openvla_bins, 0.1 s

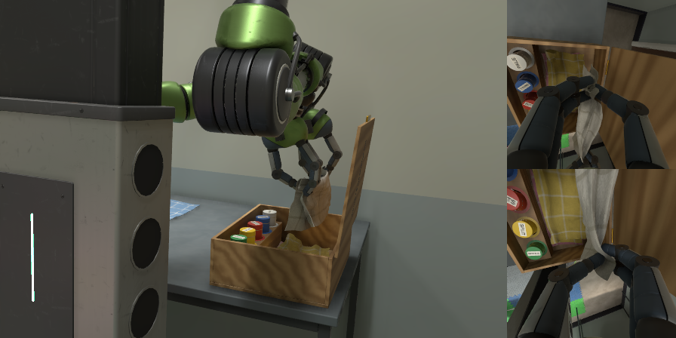R 84 40 896, 22 97 8, 92 -18 -35, 0, tips 0 10 139, 12 21 145, -12 21 145. L 161 13 1071, 22 97 8, 92 -18 -35, 0, tips 0 7 141, 12 -6 144, -12 -5 145. Base. Camera 1200, 5 -98 -18

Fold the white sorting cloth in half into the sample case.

133 135 127 126 129 122 0 128 128 128 128 128 128 128 128 128 133 135 127 126 129 123 0 128 128 128 128 128 128 128 128 128 128 128 128
